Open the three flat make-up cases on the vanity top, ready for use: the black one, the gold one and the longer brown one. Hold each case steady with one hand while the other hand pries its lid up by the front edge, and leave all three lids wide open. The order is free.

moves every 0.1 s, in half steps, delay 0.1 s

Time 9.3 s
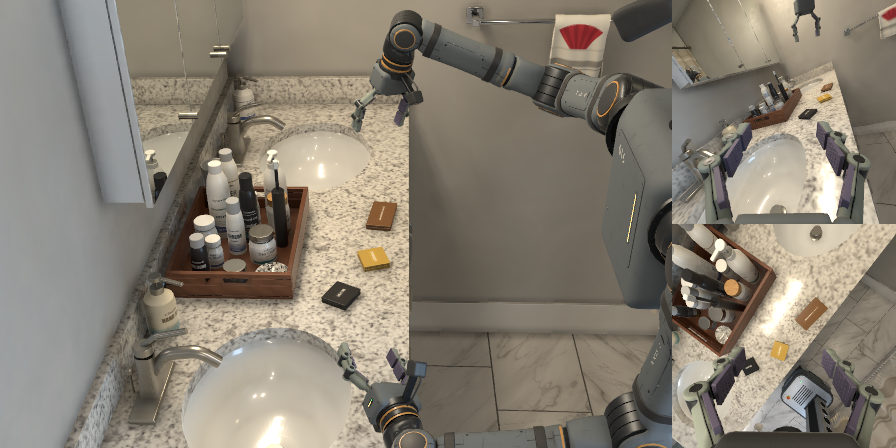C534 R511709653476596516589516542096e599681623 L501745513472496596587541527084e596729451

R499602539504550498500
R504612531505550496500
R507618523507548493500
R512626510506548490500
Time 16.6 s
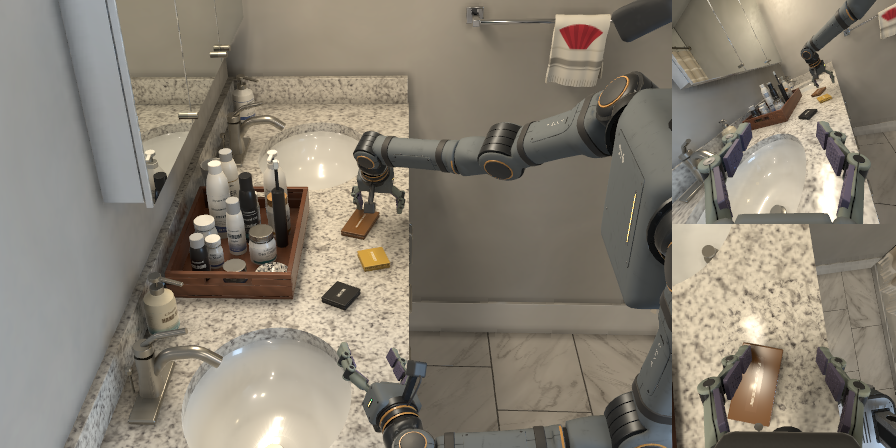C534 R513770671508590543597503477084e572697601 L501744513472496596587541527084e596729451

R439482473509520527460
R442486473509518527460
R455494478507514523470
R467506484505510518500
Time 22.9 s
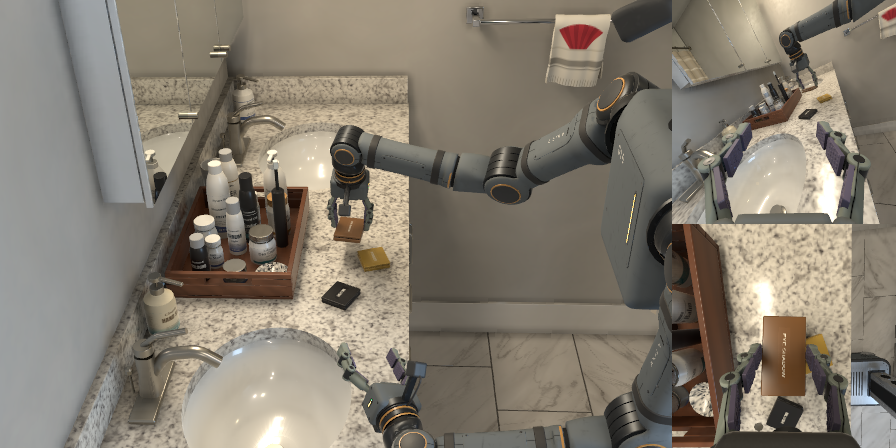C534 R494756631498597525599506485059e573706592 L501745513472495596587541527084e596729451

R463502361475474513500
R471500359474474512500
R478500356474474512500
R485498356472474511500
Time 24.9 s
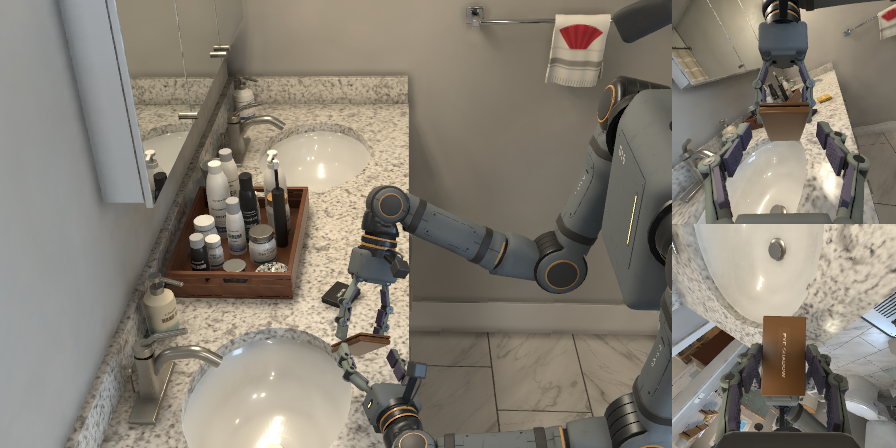C534 R499743525477583449587541527059e588725547 L502744513472495596587541527084e596729451

hold
hold
hold
hold
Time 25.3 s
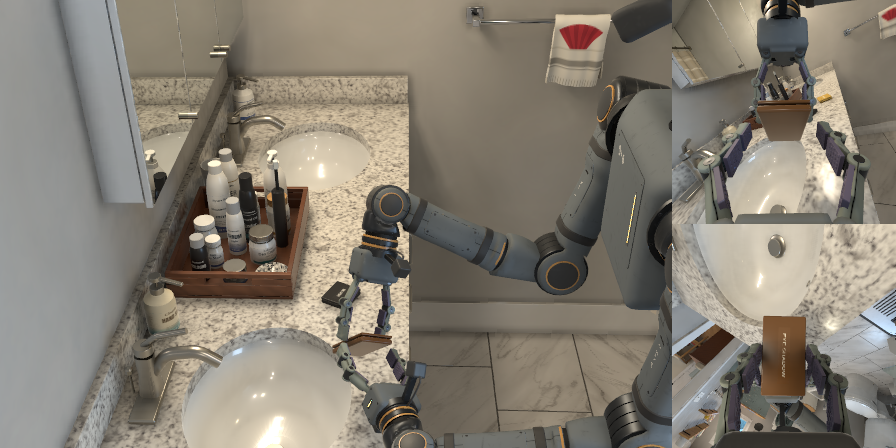C534 R499742525477583449587541527059e588724547 L501745513472495596587541527084e596729451

hold
R502500501
hold
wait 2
L503498499500500500466
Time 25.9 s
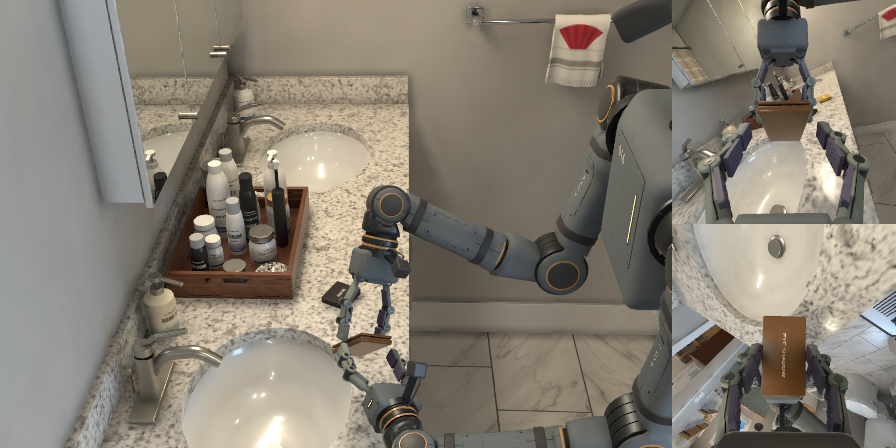C534 R499743525477583449587541527059e588725547 L501745513472495596587541527084e596729451

hold
hold
hold
hold
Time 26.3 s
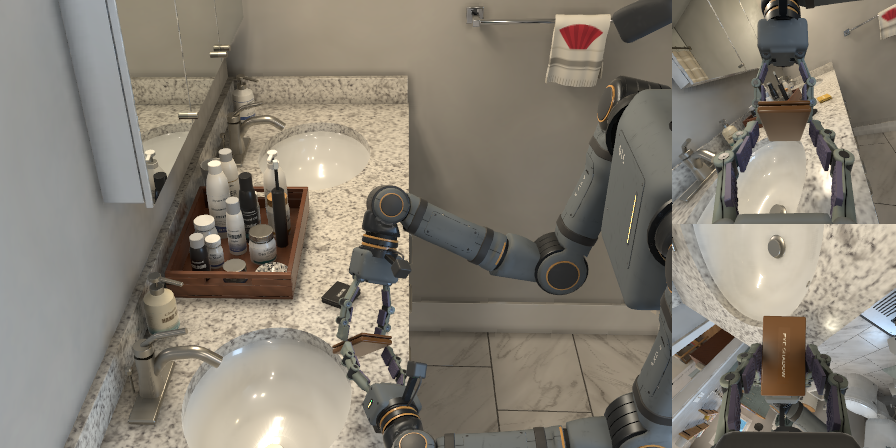C534 R499743525477583449587541527059e588725547 L502745513472495596587541527059e596729451

hold
R504498500499502502500
R506496502494508506500
R508496505488516511500
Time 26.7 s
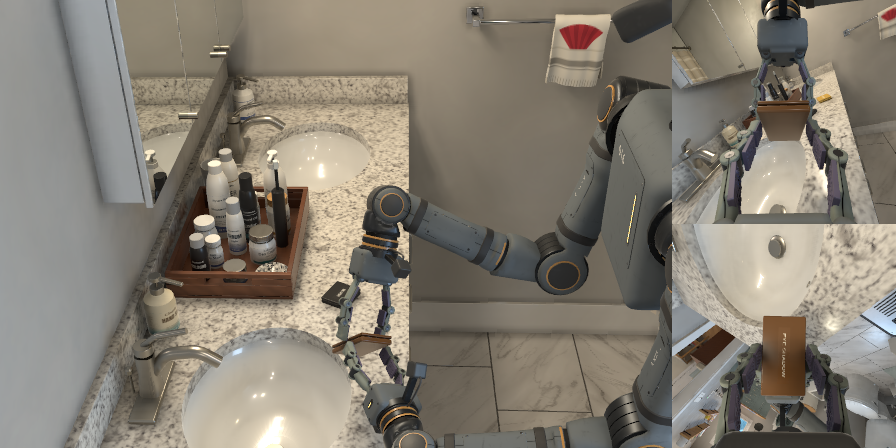C534 R499743525476583449587541526059e588725547 L502745513473495596587541527059e596729451

R509496508485522516500
R511496509481526519500
R512496510480528520500
R512496510479530522500
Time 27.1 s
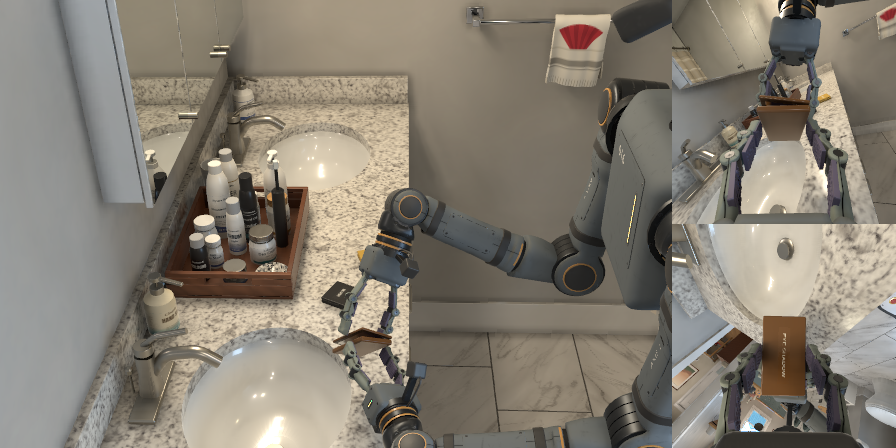C534 R500742526462575446585551511059e596727549 L502745513473496596587541526059e596729451

R511498509479530522500
R512498507479528522500
R512498507480528520500
R514498509480528520500
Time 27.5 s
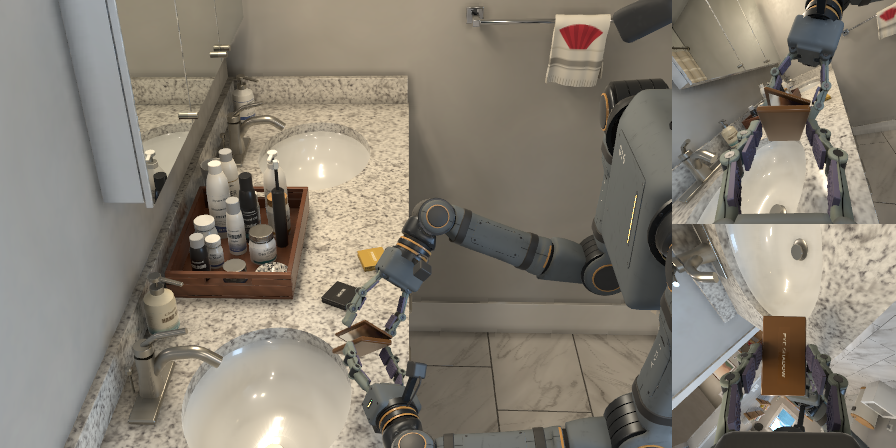C534 R501742528443562446578562489059e610729552 L502745513473496596587541526059e596729451

R514500509480528520500
R513500506484524518517
R510500504488516511500
hold
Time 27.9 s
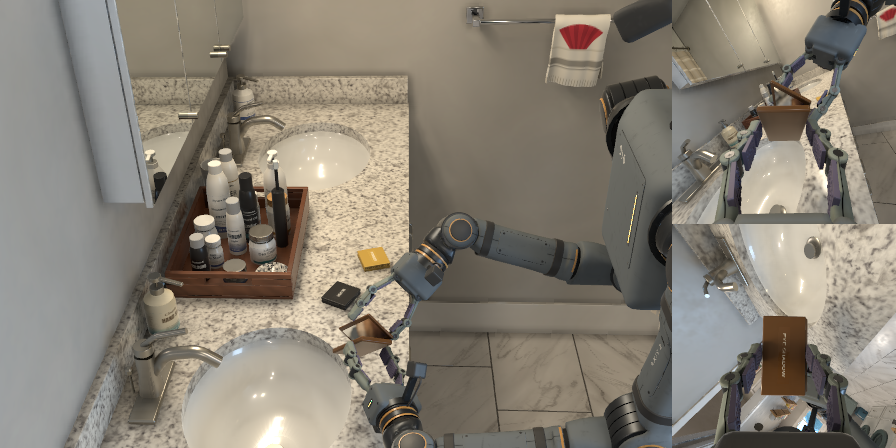C534 R503742529429549450567568471060e623729550 L502745513473496596587541526059e596729451

hold
hold
hold
R501498498503498499500
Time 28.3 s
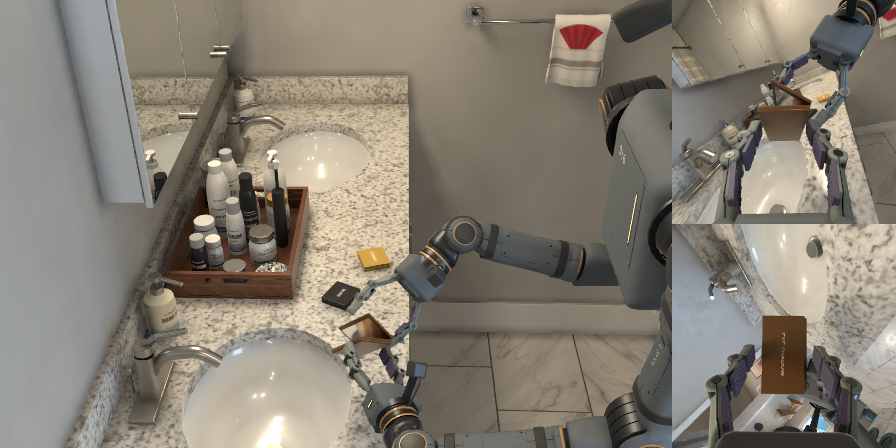C534 R503742529427547450566568468076e625729550 L501745513472496596587541527059e596729451

R500498496508490495500
R498500492513482487500
R495504490518476483500
R495504490519474481500
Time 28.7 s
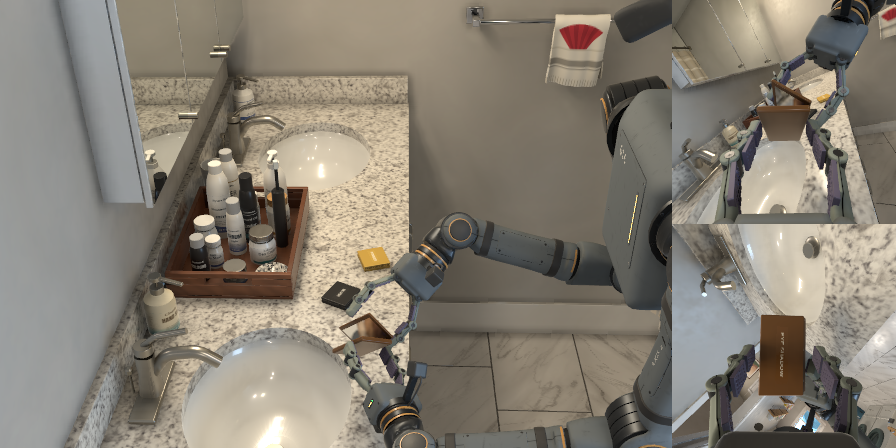C534 R503743528434554448572566478076e619729550 L502745513472496596587541527059e596729451

R500506493518476483500
R510504499516484486500
R522502509511496493500
R532500520506506499500
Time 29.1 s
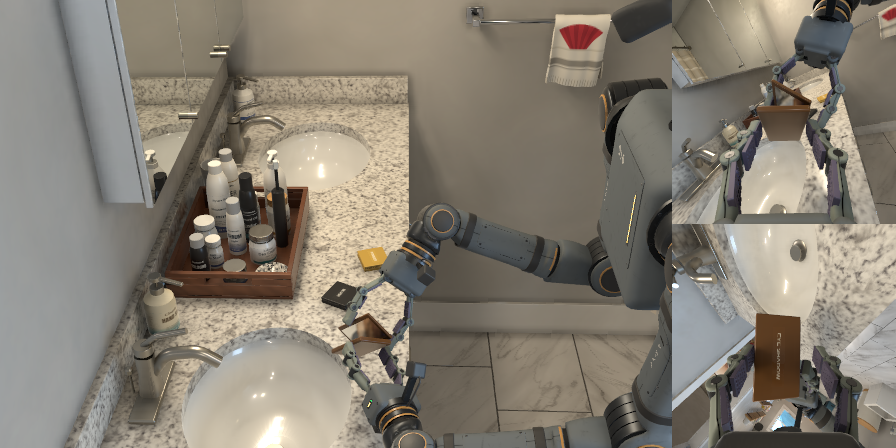C534 R503744528445564447579561492076e613729551 L501745513473496596587541527059e596729451

R540500527503512502500
R541502528502516504500
R542506527503518507500
R538508522504518505460
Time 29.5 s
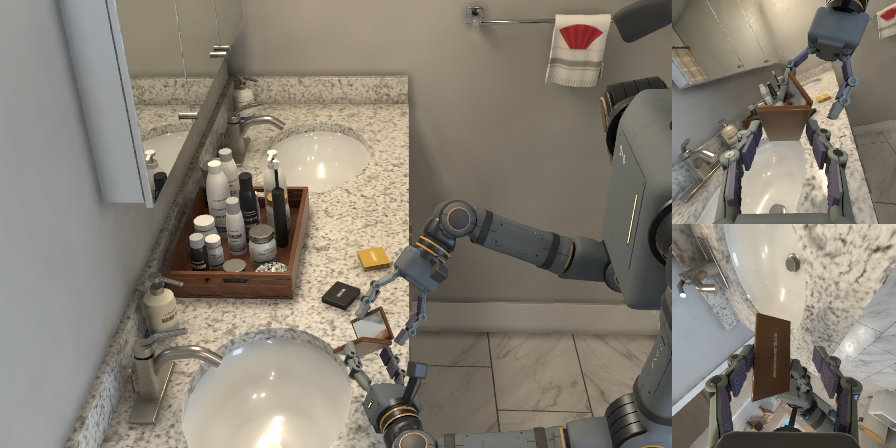C534 R509744532440564452577563487076e620729552 L502745513473496596587541527059e596729451

R525500516504508500460
R511488509507500497460
R501488506505496496500
hold
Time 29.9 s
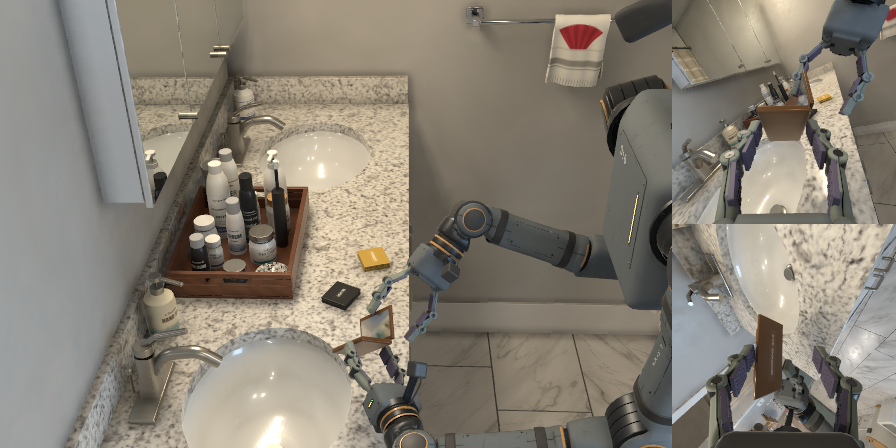C534 R513744535438565457576563486076e627728553 L502744513472495596587541527059e596729451

R501496503
R503496499500500500460
R504496500500500500460
R503498499500500500460
